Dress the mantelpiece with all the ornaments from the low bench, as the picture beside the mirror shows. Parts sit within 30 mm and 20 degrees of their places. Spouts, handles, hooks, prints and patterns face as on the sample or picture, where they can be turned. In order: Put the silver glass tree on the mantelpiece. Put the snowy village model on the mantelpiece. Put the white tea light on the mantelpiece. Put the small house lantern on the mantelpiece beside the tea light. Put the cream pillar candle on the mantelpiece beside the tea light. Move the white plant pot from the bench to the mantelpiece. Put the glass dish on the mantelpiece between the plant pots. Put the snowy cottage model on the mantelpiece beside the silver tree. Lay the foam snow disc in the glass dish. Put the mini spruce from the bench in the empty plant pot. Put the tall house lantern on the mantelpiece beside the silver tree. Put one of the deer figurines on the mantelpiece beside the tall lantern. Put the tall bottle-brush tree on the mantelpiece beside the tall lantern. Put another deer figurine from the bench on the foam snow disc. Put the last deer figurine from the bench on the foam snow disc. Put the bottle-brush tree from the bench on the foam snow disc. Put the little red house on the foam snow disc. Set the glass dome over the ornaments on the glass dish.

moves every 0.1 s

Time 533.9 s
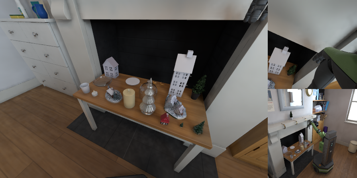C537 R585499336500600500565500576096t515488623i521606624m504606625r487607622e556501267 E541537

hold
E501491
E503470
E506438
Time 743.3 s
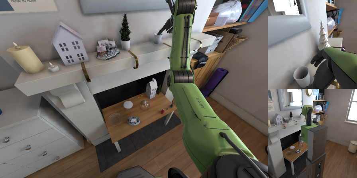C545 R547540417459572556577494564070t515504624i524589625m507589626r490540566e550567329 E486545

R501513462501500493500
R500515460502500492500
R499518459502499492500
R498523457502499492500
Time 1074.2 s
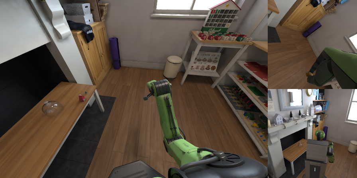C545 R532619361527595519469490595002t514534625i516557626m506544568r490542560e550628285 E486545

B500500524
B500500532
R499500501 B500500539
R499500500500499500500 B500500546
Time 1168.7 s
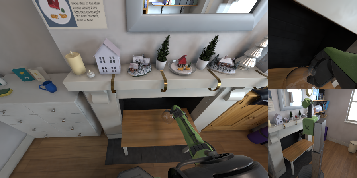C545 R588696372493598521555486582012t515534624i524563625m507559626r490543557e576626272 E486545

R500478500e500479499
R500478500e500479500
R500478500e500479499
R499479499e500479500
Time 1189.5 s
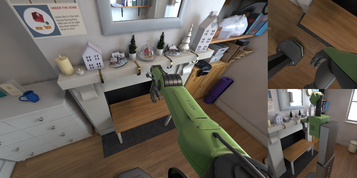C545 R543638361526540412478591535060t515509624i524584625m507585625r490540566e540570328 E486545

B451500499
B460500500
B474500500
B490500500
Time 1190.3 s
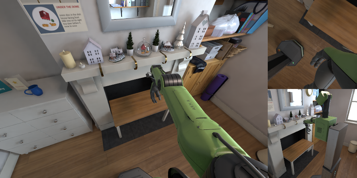C545 R543638361526540412478591535060t515509624i524584625m507585625r490540566e540570328 E486545

hold
hold
hold
hold
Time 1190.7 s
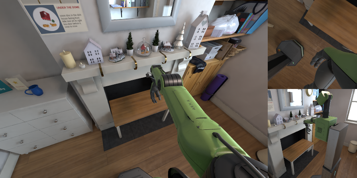C545 R543637361526540412478591535060t515509624i524584625m507585625r490540566e540570329 E486545

hold
hold
hold
hold
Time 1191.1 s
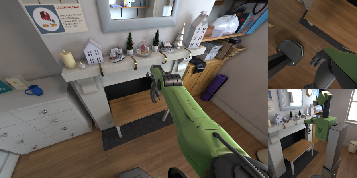C545 R543637361526540412478591535060t515509624i524584625m507585625r490540566e540570329 E486545

hold
hold
hold
hold
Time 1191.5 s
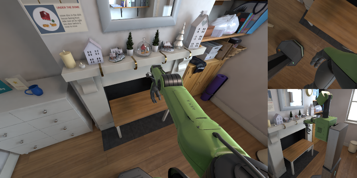C545 R543637361526540412478591535060t515509624i524584625m507585625r490540566e540570329 E486545

hold
hold
hold
hold
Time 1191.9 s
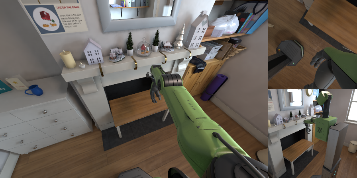C545 R543637361526540412478591535060t515509624i524584625m507585625r490540566e540570329 E486545

done
